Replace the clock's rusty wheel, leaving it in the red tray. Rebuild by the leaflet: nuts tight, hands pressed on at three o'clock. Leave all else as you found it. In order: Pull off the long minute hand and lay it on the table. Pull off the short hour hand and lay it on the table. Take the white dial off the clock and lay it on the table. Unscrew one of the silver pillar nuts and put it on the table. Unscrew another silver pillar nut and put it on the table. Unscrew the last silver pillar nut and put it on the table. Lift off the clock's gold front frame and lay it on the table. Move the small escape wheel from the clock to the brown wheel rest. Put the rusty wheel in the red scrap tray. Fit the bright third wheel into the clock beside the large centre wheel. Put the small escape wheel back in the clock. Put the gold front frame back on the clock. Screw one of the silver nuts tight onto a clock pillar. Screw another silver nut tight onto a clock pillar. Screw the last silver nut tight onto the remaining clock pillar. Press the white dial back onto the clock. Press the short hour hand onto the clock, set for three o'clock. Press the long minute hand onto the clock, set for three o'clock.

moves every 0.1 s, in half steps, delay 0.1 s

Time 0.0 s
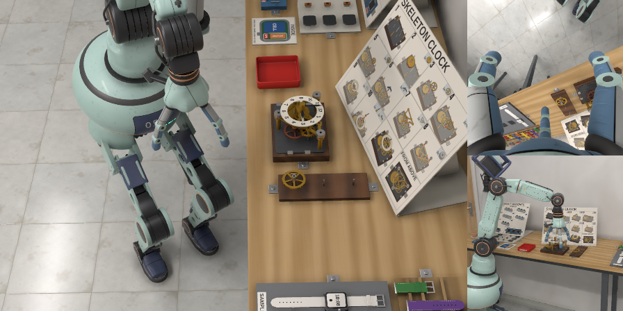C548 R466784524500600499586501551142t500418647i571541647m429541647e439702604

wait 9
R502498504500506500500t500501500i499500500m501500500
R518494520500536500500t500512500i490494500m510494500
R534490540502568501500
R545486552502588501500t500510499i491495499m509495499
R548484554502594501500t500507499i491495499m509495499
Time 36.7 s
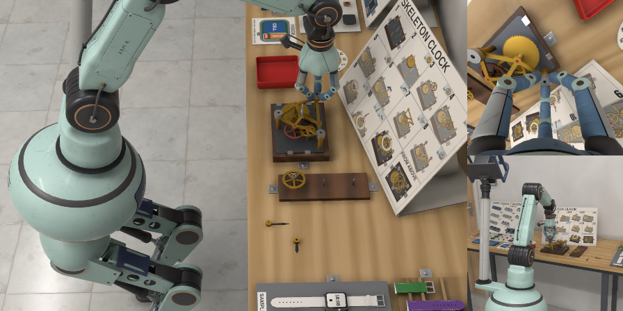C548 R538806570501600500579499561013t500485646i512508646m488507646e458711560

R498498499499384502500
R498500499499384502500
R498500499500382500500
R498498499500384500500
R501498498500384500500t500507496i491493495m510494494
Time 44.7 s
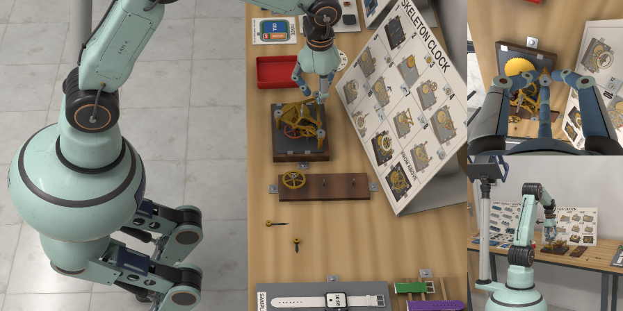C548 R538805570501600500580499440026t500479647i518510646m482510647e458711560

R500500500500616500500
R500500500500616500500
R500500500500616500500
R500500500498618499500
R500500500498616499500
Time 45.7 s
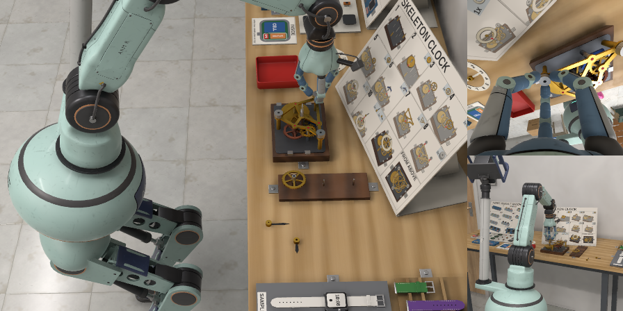C548 R538805570501600499409500459016t500484647i514508647m487509648e458711560

R500500500500502500500t500502499i498499499m502498499
Rt500507497i494496496m507495496
R502502501500492500500t500510495i490494493m512492493
R500500500500450500500
R500500500500406500500m510492494
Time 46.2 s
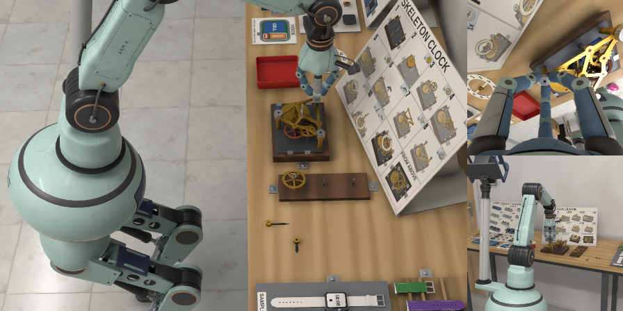C548 R538806570501600499411500454014t500485647i513508647m488508647e458711560

R500500500500386500500t500509496i490493495m511493494
R500498500500384500500t500510495i490492494m513492493
R500498500500382500500t500511495i488491493m514492492
R500500500502382501500t500512494i488490492m514491491
R500500500502384501500m514491492
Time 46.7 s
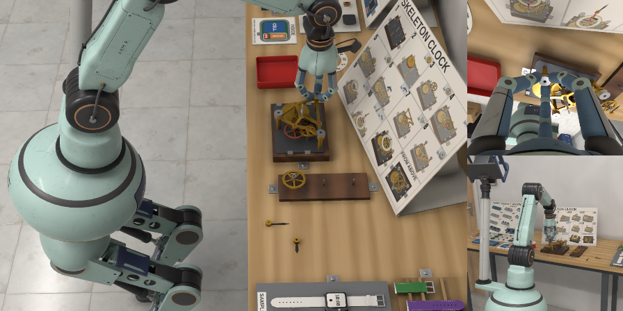C548 R538806570501600499499499400014t500485647i512508646m488508647e458711560

R500498500500384500500
R499498502500384500500
R499500502500382500500
R500498500500382500500
R500498500499384502500
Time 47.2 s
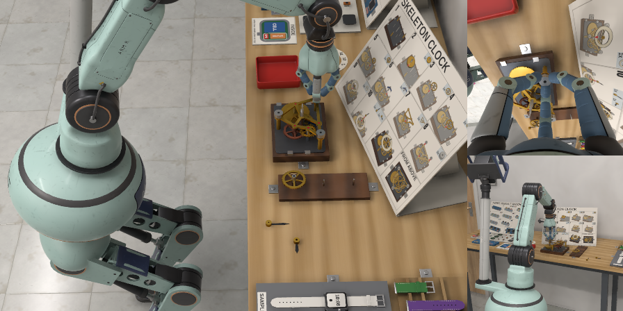C548 R538806570501600500589499455013t500485646i512508646m488508647e458711560

R500500500499382502500
R499498502500384500500
R498498499500384500500
R498500499500384500500
R500500500500382500500i488489492
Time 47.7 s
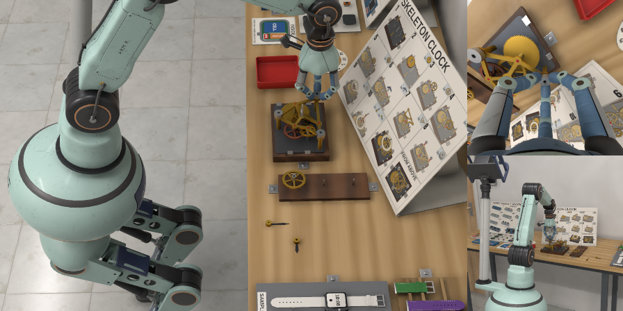C548 R538806570501600499579499561013t500485646i512508646m488508647e458711560

R500498500499382502500
R500498500499382502500
R498500499500382500500
R498498499500382500500
R500498500500384500500t500509496i491492494m511493494
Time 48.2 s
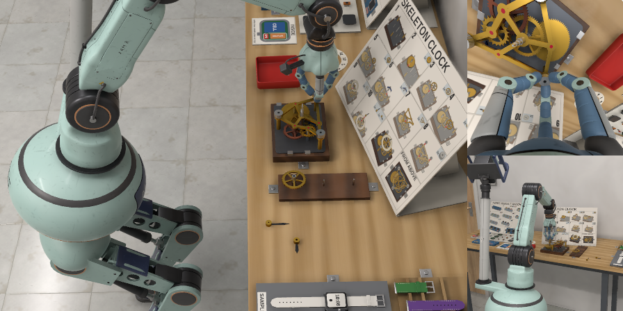C548 R538805570501600500480501598013t500485646i512508646m488508647e458711560

R500500500500382500500t500503499i497497498m504497498
R500498500500392500500t500499500i501501500m499501500
R500498500499430502500t500497500i503501500m497502500
R501500498500484500500t500495500i504502500m496503500
R500500500500546500500
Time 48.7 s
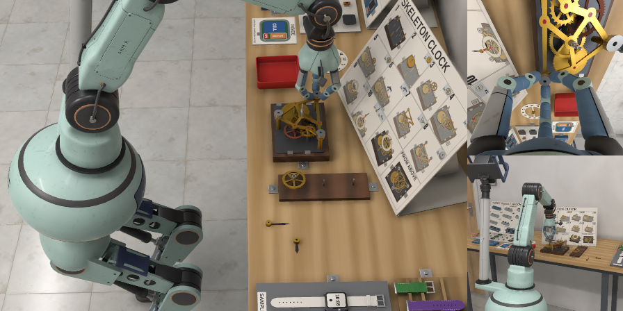C548 R538805570501600499413501549019t500482647i515509647m486509647e458711560

R500500500500594500500t500498500m497502500
R500500500500614500500m498500500
R500500500500618500500i501500500
R500500500500616500500
R500500500500616500500
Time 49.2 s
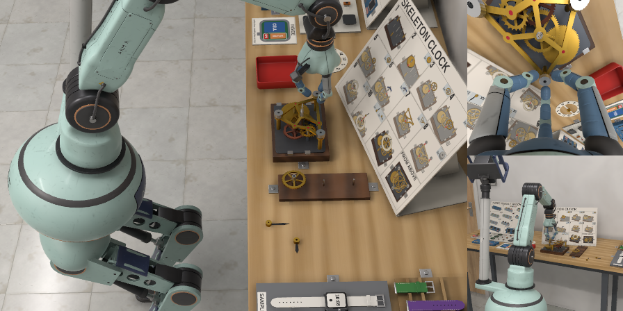C548 R538805570501600500486500599025t500479647i517510647m482511647e458711560

R500500500500618500500
R500500500500618500500
R500500500500616500500
R500500500500618500500
R500500500500616500500
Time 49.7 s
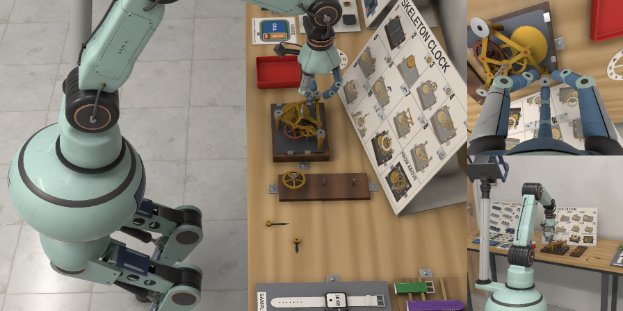C548 R538805570501600500583499556025t500479647i518510647m482511647e458711560

R500500500500618500500
R500500500500616500500
R500500500500618500500
R500500500500618500500
R500500500500618500500
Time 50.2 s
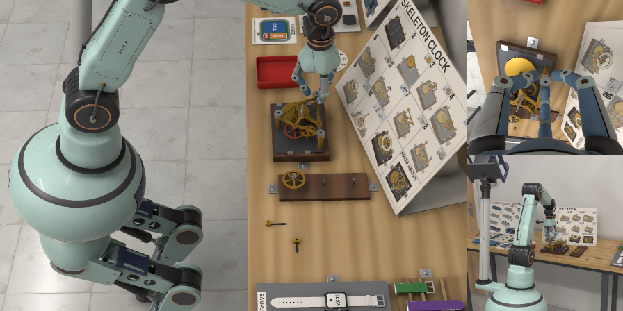C548 R538805570501600500586499449025t500479647i518510647m482511647e458711560

R500500500498616499500
R500500500498616499500
R500500500501618498500
R500500500501618498500
R500500500500618500500
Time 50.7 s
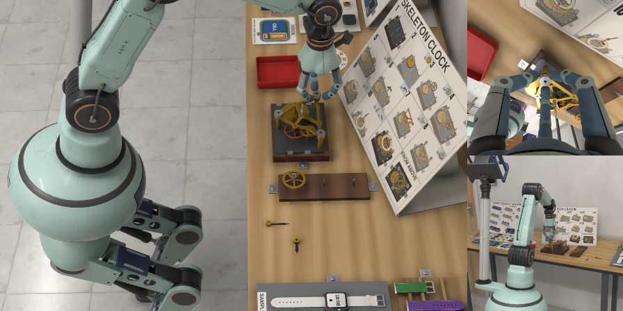C548 R538805570501600500492500400025t500479647i518510647m482511647e458711560

R500500500500618500500t500506500i496497500m505497500
R500500500500618500500
R500500500500610500500t500506500i495497500m505497500
R500500500500568500500t500501500i495498500m505497500
R500502500500522500500t500503499i498500499m502498499
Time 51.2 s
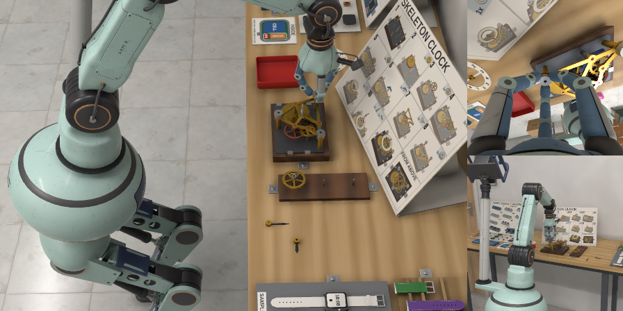C548 R538805570501600500410501457017t500484648i515507647m486509647e458711560

Rt500507497i493497496m507495496
Rt500511495i488495493m512492493
R500500500499492502500t500509496i489496495m510493494
R498500499500450500500
R498500499500406500500
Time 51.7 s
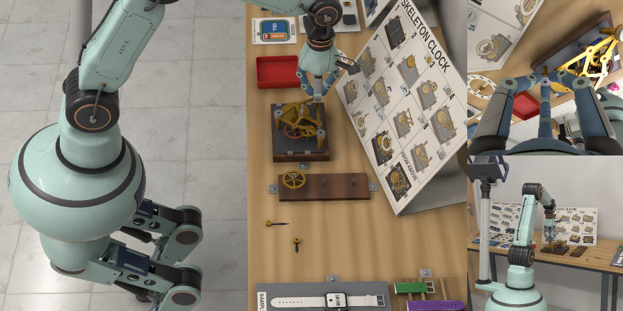C548 R538805570500600500411500454014t500485647i514507646m487508647e458711560

R498498499500386500500t500509496i490495495m511494494
R500500500500382500500t500511495i489494494m513494493
R498500499500384500500t500512494i488493493m515494492
R498500499500382500500i487492493m515493491
R500500500500382500500
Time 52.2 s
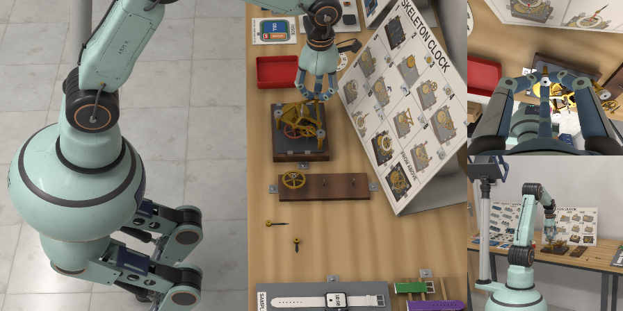C548 R538805570501600499499499400014t500485647i513507646m487507647e458711560

R500498500500382500500
R500498500500382500500
R500500500500382500500
R501500498499382502500
R501498498499384502500
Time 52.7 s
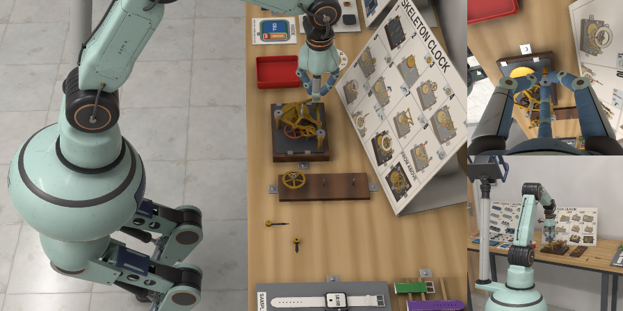C548 R538805570501600500589499455014t500485647i513507646m487507647e458711560

R500498500502382501500
R500500500502382501500
R500500500500384500500
R500498500500384500500
R500498500500384500500
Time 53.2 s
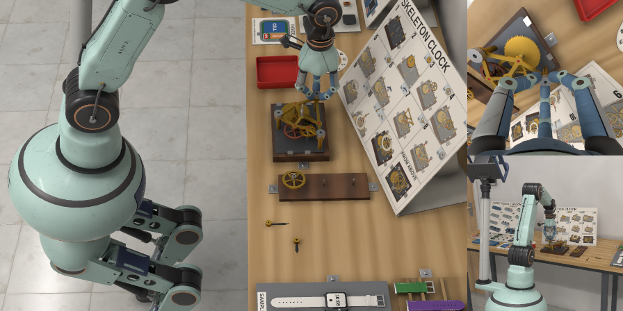C548 R538805570501600500579499561014t500485647i513507646m487507647e458711560

R502500501500382500500
R502500501500382500500
R500498500500382500500
R500498500500382500500
R500500500500384500500t500509496i490495495m512494494
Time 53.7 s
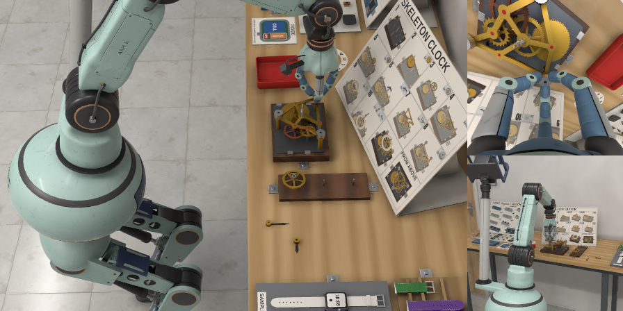C548 R538805570501600500479500598014t500485647i513507646m487507646e458711560

R499500502500382500500t500503499i497498499m504498499
R499498502500390500500t500499500i501500500m499500500
R499500502500434500500t500497500i503501500m497502500
R500500500500484500500t500496499i504502499m496503499
R500500500500546500500t500495499i505503499m496503499
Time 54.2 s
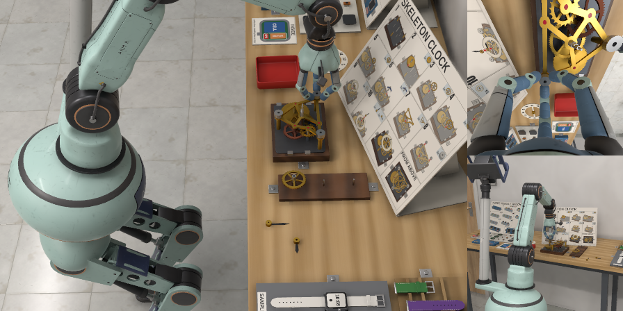C548 R538805570501600500413501549019t500482647i515508646m485508647e458711560

R500500500500594500500i503502500m498502500
R500500500500614500500t500499500i501502501
R500500500500616500500
R500500500500618500500
R500500500500618500500
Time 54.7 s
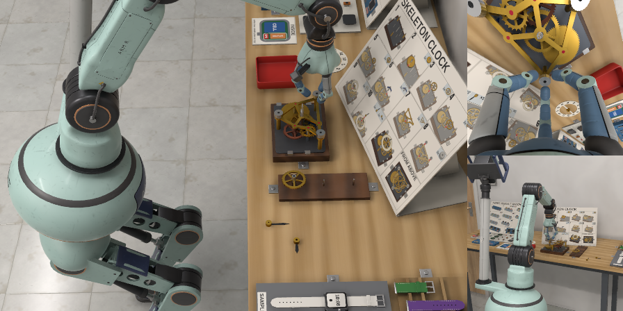C548 R538805570501600500486500599026t500479646i518511647m482511647e458711560

R500500500500616500500
R500500500500618500500
R500500500500618500500
R500500500500616500500
R500500500500618500500
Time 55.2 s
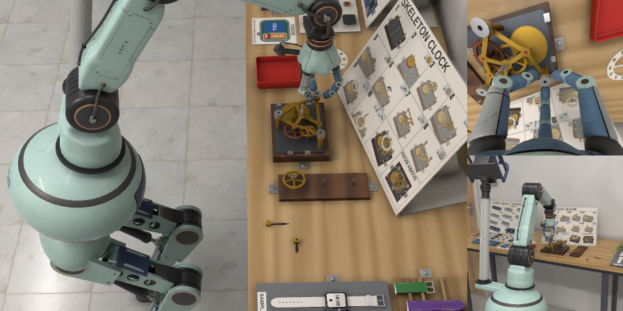C548 R538805570501600500583499555026t500479646i518511647m482511647e458711560

R500500500500616500500
R500500500500616500500
R500500500500616500500
R500500500500616500500
R500500500500618500500
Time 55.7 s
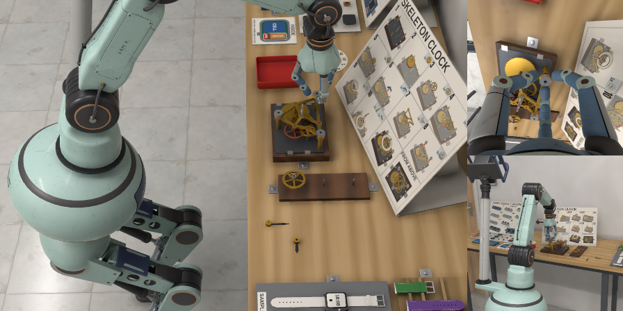C548 R538805570501600500587499450026t500479646i518511647m482511647e458711560

R500500500500618500500
R500500500498616499500
R500500500498618499500
R500500500501616498500
R500500500501616498500
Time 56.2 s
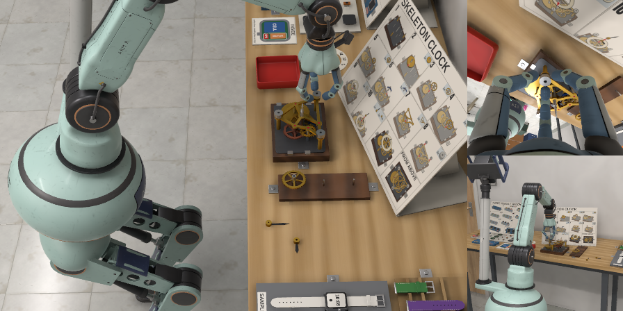C548 R538805570501600499492499400026t500479646i518511647m482511647e458711560

R500500500500616500500t500505500i495497500m504497500
R500500500500616500500
R500500500500608500500t500505500i495497500m504497500
R500500500500570500500t500505500i495497500m505497500
Rt500501499i498499499m501499499
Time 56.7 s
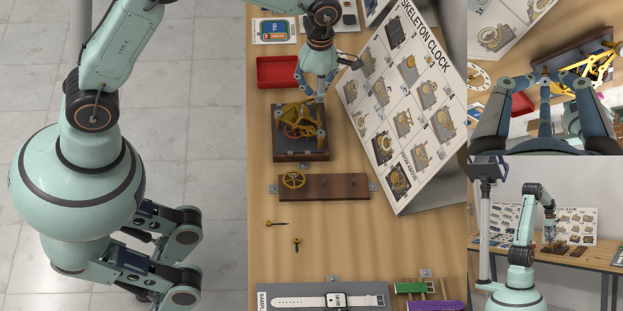C548 R538805570501600500410501456017t500484647i514508647m485508647e458711560

Rt500505497i493497496m506496496
Rt500508495i488494492m511494493
R500500500500492500500t500511495i485492492m513492493
R500498500500450500500i486492492
R500498500500408500500
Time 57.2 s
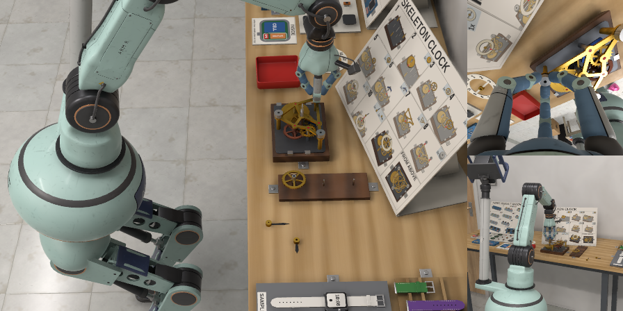C548 R538805570501600500411501454014t500485646i513508646m487507646e458711560

R500498500500388500500m513494493
R500498500500384500500i488491493
R500498500500384500500
R500498500500382500500
R500498500500386500500
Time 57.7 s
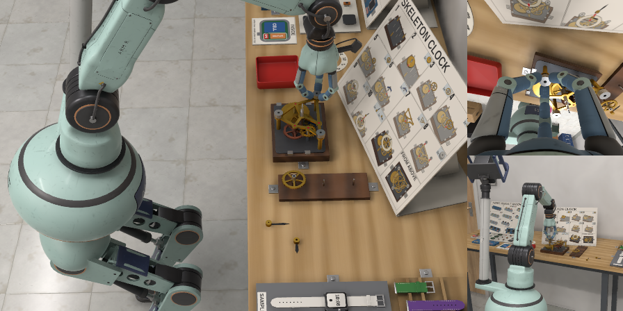C548 R538805570501600499498499400014t500485646i512508646m486507646e458711560

R500500500500384500500
R500500500500384500500
R500498500500384500500
R500498500500382500500
R500500500499382502500
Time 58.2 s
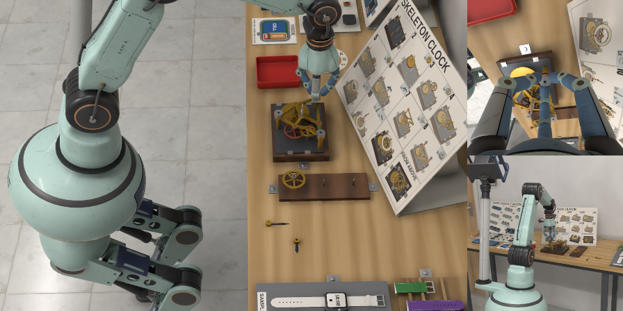C548 R538805570502600500588498453014t500485646i512508646m486507646e457711560

R500500500499384502500
R500498500502384501500i488490492m514495493
R500498500502384501500
R500500500500384500500
R500498500500384500500
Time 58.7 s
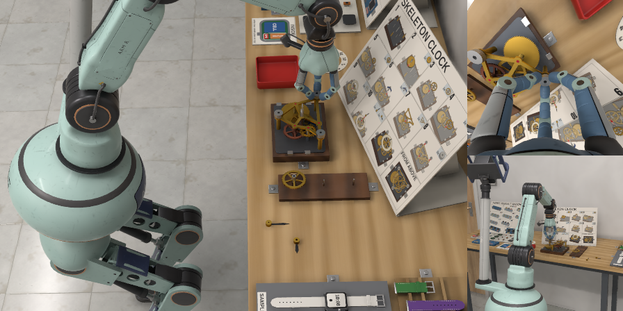C548 R538805570501600500581499559014t500485646i513507646m487508646e458711560

R500498500500384500500
R500500500500382500500
R500498500500384500500
R500498500500386500500
R500498500500386500500
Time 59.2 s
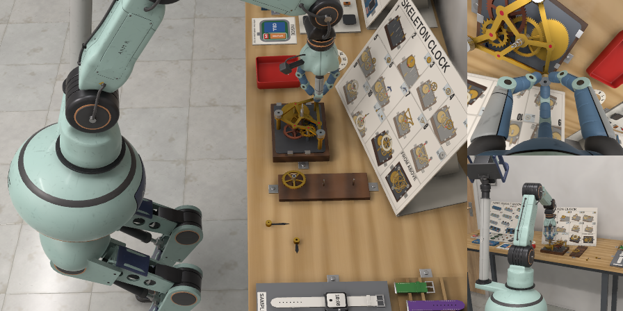C548 R538805570500600500472500596014t500485646i513507646m487508646e458711560

R498498499500386500500
R498498499500390500500
R500496500500392500500
R500496500500400500500i486492492m512493493
R498498499500438500500
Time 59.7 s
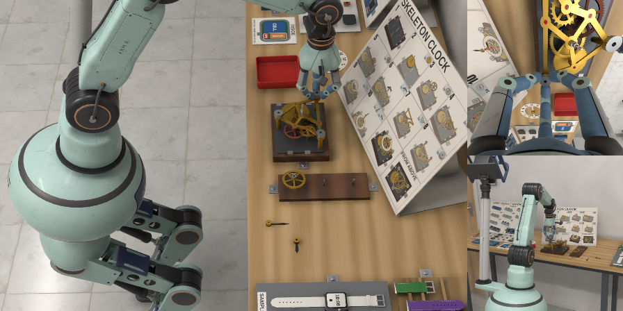C548 R538804570500600499406501533014t500485646i514507646m488508646e458711560

R499500502500478500500
hold
R500500500
R500496500500502500500
R501482498500510500500
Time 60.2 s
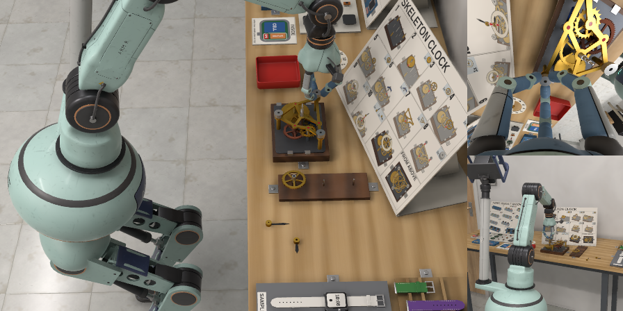C548 R538804570500600499401501515014t500485646i514507646m488507646e458711560

R503464492500524500500
R508454467500554500500
R517452436500582500500i486493492m511493494
R523468412500596500500
R527488403500600500500
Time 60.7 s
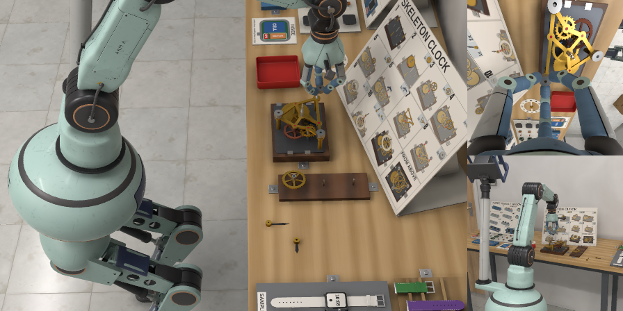C548 R540794560501600500420501560014t500485646i514507646m487507646e457710557

R528498398500600500500
R529500396499600502500
R529500396497602501500
R529500396498602499500
R528500398498600499500
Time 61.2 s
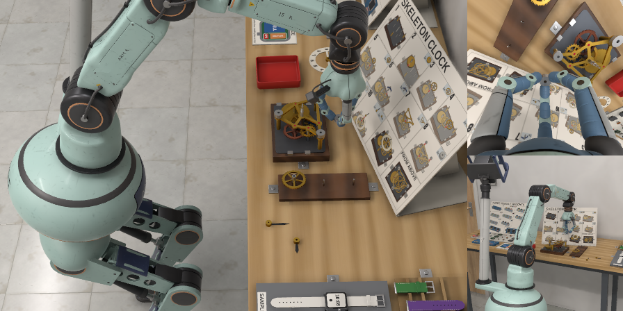C548 R548793532500600500504500600014t500485646i513507646m487507646e465716548

R527500395498600499500
R528502398500598500500
R528504401500600500500
R526522404497602501500
R523546416497602501500
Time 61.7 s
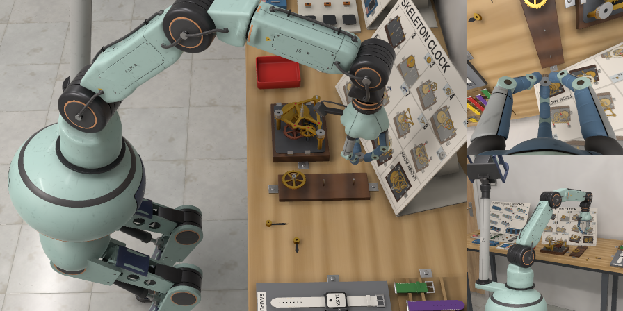C548 R556794504501600500584499554014t500485646i513507646m487507646e476729534

R514574447498600499500
R507594476498600499500
R503592492498590499500
R501580498498576499500i487491493m512495494
R499558502499546497500
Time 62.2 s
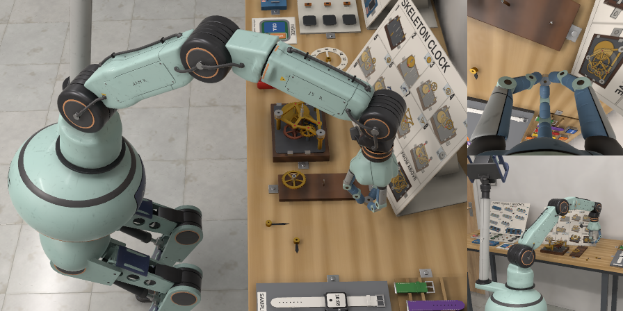C548 R559815493500600499594500467014t500485646i513507646m487507646e482738530

R499536502501516498500t500508497i490493495m509496496
R500516500t500503499i496498498m503498499
R500506500500500500500t500499500i500501500m499500500
Rt500497500i502502500m497501500
Rt500495500i504503500m495502500
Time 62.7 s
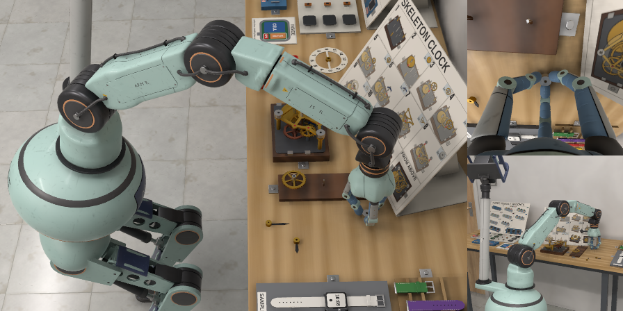C548 R559822494501600500589499454017t500484646i515508647m486508646e482738529

Rt500494500i505503499m494503500
Rm496502500
Ri503502500
Ri501501500
hold
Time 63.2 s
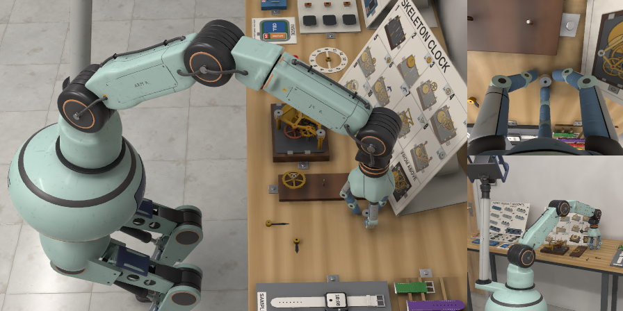C548 R559822494501600500589499454029t500478646i520511646m481511646e482738529

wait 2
R500470500500512500500
R500438500500526500500
R500414500500544500500
R498408503500560500500
R487408520500568500500
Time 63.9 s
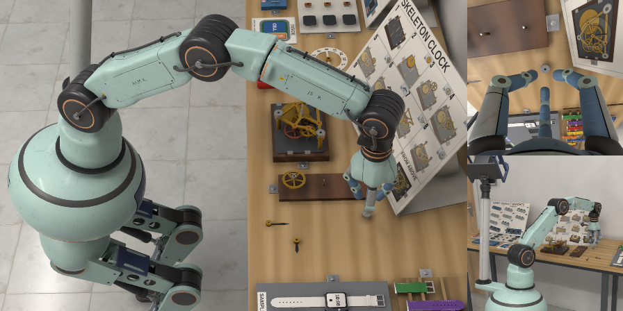C548 R558803494501600499564499423029t500478646i520511646m481511646e479734530

R471422539502568501500
R458452559502566501500
R448478573499568502500
R442492582499568502500
R441498583502568501500
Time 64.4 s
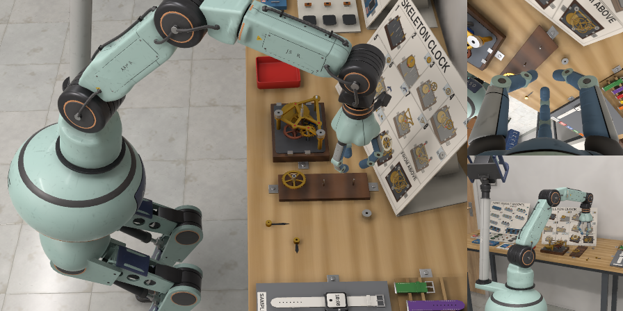C548 R545794513501600499505499400029t500478646i520512646m481511646e466718541

R442500582502568501500
R443500580502568501500
R442498582502568501500
R442498582502568501500
R442500582500568500500
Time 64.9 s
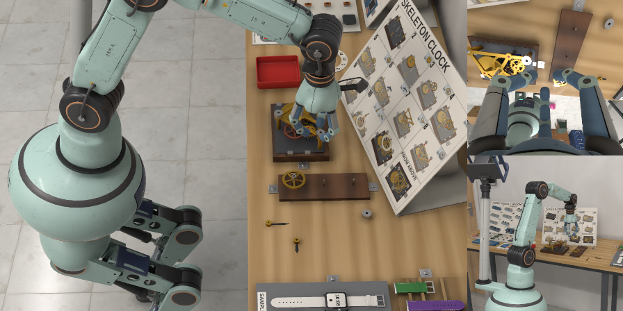C548 R530794533501600499449500414029t500478646i520512646m481511646e449706552

R442502582501568503500
R442506582502568501500
R446516577500568500500
R459534557502562501500
R478548533502548501500
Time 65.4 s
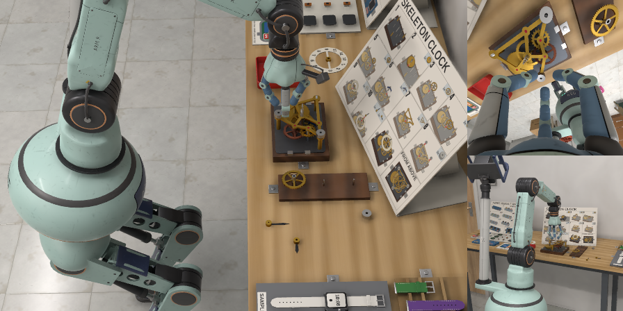C548 R516798554501600499408501461029t500478646i520512646m481511646e436701556

R490548515502528501500
R498536503502510501500t500505500i497498500m504498500
R500518500
Rt500505500i497498500
Rt500505500i497498500m504498500
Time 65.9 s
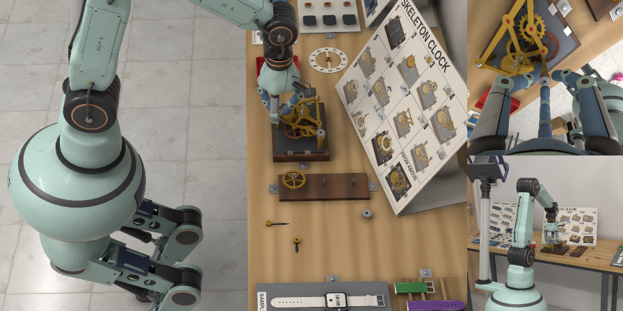C548 R514806556501600500404500473021t500483647i517510646m484509646e438702556

Rt500505500i497498500m504498500
Rt500499500i496498500m504498500
Rt500499500m499500500
Ri499499500
Rt500506498i496498498m506497497
Rt500510496i492495495m511494495
Rt500507497i495497497m508496497
Rt500507497i494496496m508495496
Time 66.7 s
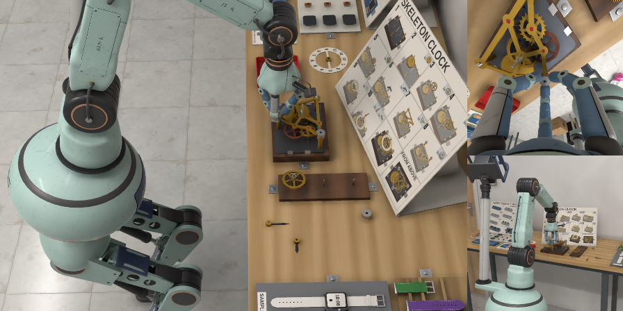C548 R514806556501600500404500473014t500485647i513508646m487508646e438702556

Rt500508497i492496496m509494496
Ri491495496m510494495
Ri492495496
R500500500500492500500t500508496
R500500500500450500500
R500500500500406500500
R500500500500388500500
R500500500500386500500t500510496i490493495m512493494
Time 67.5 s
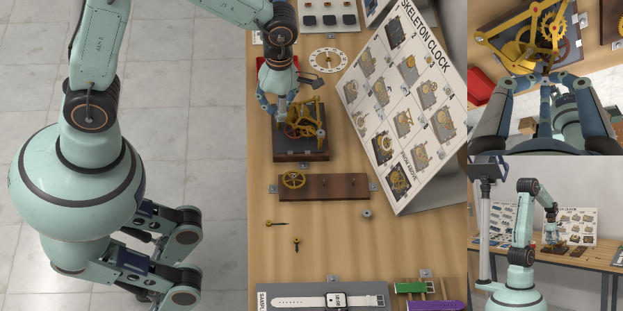C548 R514806556501600499435500424014t500485647i513508646m487508646e438702556

R500500500500382500500t500511495i489492494m513492493
R500500500500382500500i488492493m514492492
R500500500500384500500
R500500500500384500500
R500500500502384501500i489492493
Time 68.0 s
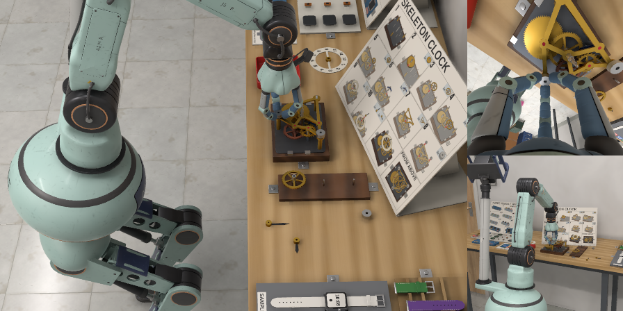C548 R514806556501600499551499414014t500485647i513508646m487508646e438702556

R500500500502384501500
R500500500500384500500
R500500500500382500500
R500500500500380500500
R500500500500382500500
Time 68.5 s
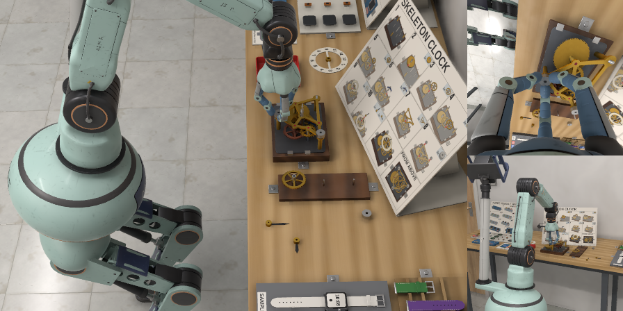C548 R515806556501600500600499497014t500485647i513508646m487508646e438702556

R500500500500384500500
R500500500500382500500
R500500500500382500500i490491494
R500500500500384500500
R500500500500384500500
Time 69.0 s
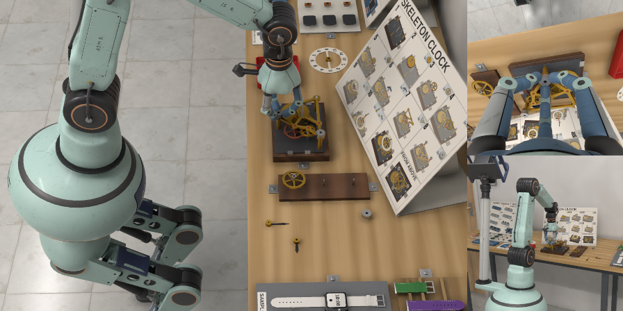C548 R515806556501600500536500593014t500485647i513508646m487508646e438702556

R500500500500384500500
R500500500500384500500
R500500500500384500500t500508496i492494495m511494494
R500500500500382500500t500503499i497498499m504498499
R498500499498390499500t500499500i501500500m499500500
